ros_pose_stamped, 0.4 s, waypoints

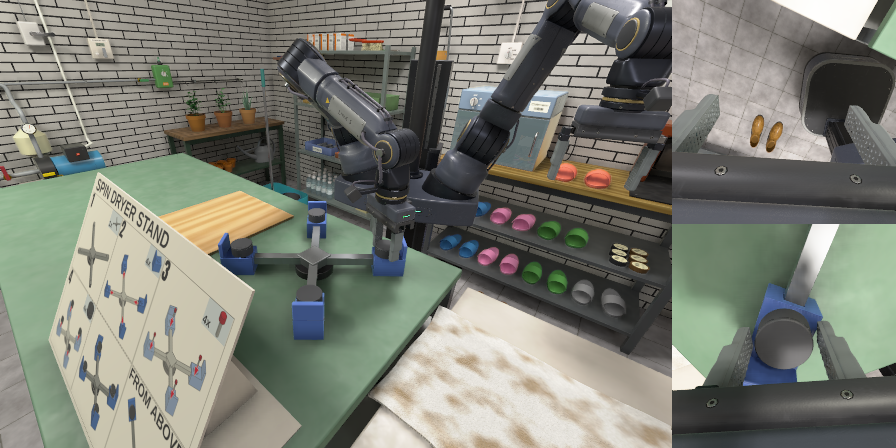R 467 42 880, 0 1 -100, -66 -75 -1, 56. L 361 384 1067, 0 0 -100, 0 -100 0, 110. Base. Camera 1032 156 1250, -81 -34 -48, -39 92 2
right_pose: {position: {x: 0.4667, y: 0.0423, z: 0.8802}, orientation: {x: -0.935, y: 0.353, z: 0.003, w: 0.004}}
right_gripper: {position: 0.0559}
left_pose: {position: {x: 0.3609, y: 0.3843, z: 1.0673}, orientation: {x: 1.000, y: 0.000, z: -0.001, w: 0.000}}
left_gripper: {position: 0.1100}
base: {forward: 0.0000, left: 0.0000, turn_left: 0.000}

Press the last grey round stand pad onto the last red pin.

right_pose: {position: {x: 0.4670, y: 0.0414, z: 0.9087}, orientation: {x: -0.935, y: 0.353, z: 0.003, w: 0.004}}
left_pose: {position: {x: 0.3610, y: 0.3842, z: 1.0672}, orientation: {x: 1.000, y: 0.000, z: 0.000, w: 0.000}}
